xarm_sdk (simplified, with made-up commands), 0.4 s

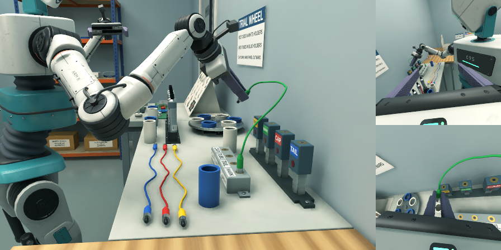R 449 -551 198, 72 -10 -68, -57 -64 -52, 14. L 349 46 395, -41 -88 -22, -90 43 -5, 128. Camera -242 -1059 306, 66 71 -23, 73 -68 0
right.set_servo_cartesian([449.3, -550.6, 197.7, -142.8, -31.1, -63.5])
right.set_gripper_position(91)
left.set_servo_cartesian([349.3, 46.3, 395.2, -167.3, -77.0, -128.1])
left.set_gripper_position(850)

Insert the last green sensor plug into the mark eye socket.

right.set_servo_cartesian([443.7, -588.0, 212.5, -147.5, -47.4, -54.6])
right.set_gripper_position(1)
left.set_servo_cartesian([349.3, 46.6, 395.2, -167.2, -77.0, -128.1])
